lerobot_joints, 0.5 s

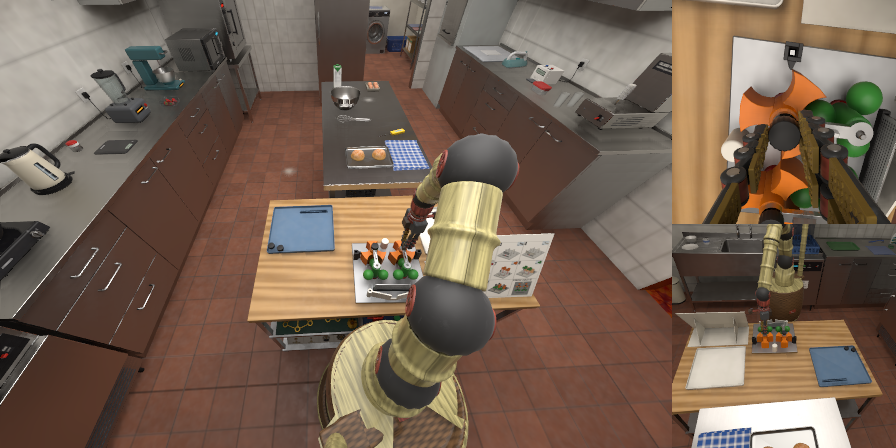R joints 42 14 37 94 0 36 -118, 421 -356 973, 0 1 -100, -97 24 1, 30. Torso joints 306. Base. Camera 45 154 1792, 57 -26 -78, -42 -91 0
{"j1.pos": 42.4, "j2.pos": 13.7, "j3.pos": 36.8, "j4.pos": 94.0, "j5.pos": 0.2, "j6.pos": 35.7, "j7.pos": -118.4, "grip.pos": 23, "t1.pos": 306.2, "forward.pos": 0.0, "left.pos": 0.0, "turn_left.pos": 0.0}

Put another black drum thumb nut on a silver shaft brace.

{"j1.pos": 42.4, "j2.pos": 14.3, "j3.pos": 37.3, "j4.pos": 93.8, "j5.pos": 0.0, "j6.pos": 34.7, "j7.pos": -118.3, "grip.pos": 0, "t1.pos": 306.1, "forward.pos": 0.1, "left.pos": 0.2, "turn_left.pos": 0.0}
